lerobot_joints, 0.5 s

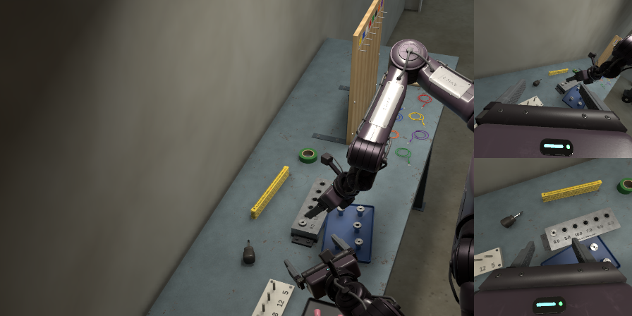R joints 109 24 -118 117 -74 -28 16, 501 -116 139, 56 -14 -81, -25 -97 0, 75. L joints -17 32 39 141 -70 4 -105, 422 192 291, 66 -70 -27, -67 -71 21, 110. Torso joints 722. Camera 131 1133 1354, 34 -70 -62, -92 -40 -6
{"right_j1.pos": 108.9, "right_j2.pos": 24.2, "right_j3.pos": -118.4, "right_j4.pos": 117.1, "right_j5.pos": -73.6, "right_j6.pos": -28.2, "right_j7.pos": 16.2, "right_grip.pos": 69, "left_j1.pos": -16.5, "left_j2.pos": 32.3, "left_j3.pos": 38.6, "left_j4.pos": 141.3, "left_j5.pos": -69.5, "left_j6.pos": 4.3, "left_j7.pos": -105.3, "left_grip.pos": 100, "t1.pos": 722.1}

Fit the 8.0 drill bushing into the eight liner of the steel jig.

{"done": true}
